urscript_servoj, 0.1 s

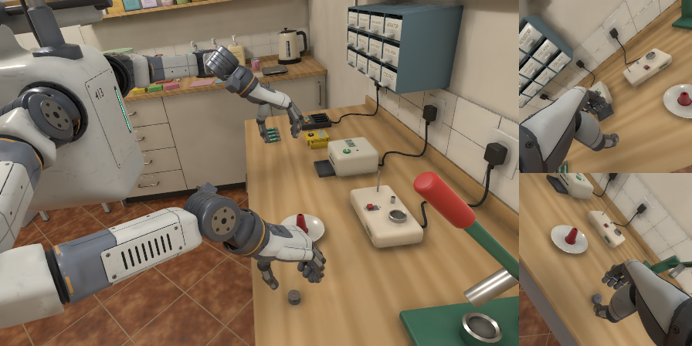R joints 18 77 -36 119 -122 44 -161, 411 -253 56, 2 1 -100, 92 39 3, 44, tips 15 18 124, 21 76 125, 4 76 125, -12 77 122, -27 79 109. L joints 79 43 -77 124 46 -91 77, 448 92 173, 6 0 -100, -100 -1 -6, 55, tips 15 -12 124, 21 -82 125, 4 -82 125, -13 -83 122, -27 -84 109. Torso joints 639. Camera 389 -642 493, -1 87 -50, 99 -6 -12
servoj([0.3135, 1.3369, -0.6254, 2.0682, -2.1217, 0.7710, -2.8071]) # right
rq_move(139) # right
set_thumb([0.015, 0.018, 0.124]) # right
set_index([0.021, 0.076, 0.125]) # right
set_middle([0.004, 0.076, 0.125]) # right
set_ring([-0.012, 0.077, 0.122]) # right
set_little([-0.027, 0.079, 0.109]) # right
servoj([1.3724, 0.7520, -1.3450, 2.1693, 0.8066, -1.5843, 1.3458]) # left
rq_move(108) # left
set_thumb([0.015, -0.012, 0.124]) # left
set_index([0.021, -0.082, 0.125]) # left
set_middle([0.004, -0.082, 0.125]) # left
set_ring([-0.013, -0.083, 0.122]) # left
set_little([-0.027, -0.084, 0.109]) # left
set_torso([0.639])

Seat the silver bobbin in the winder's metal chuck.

servoj([0.2957, 1.3125, -0.6415, 2.0313, -2.1458, 0.7410, -2.8229]) # right
rq_move(137) # right
set_thumb([0.015, 0.017, 0.125]) # right
set_index([0.021, 0.077, 0.125]) # right
set_little([-0.027, 0.078, 0.109]) # right
rq_move(107) # left
set_thumb([0.015, -0.011, 0.124]) # left
set_index([0.021, -0.083, 0.125]) # left
set_ring([-0.013, -0.082, 0.122]) # left
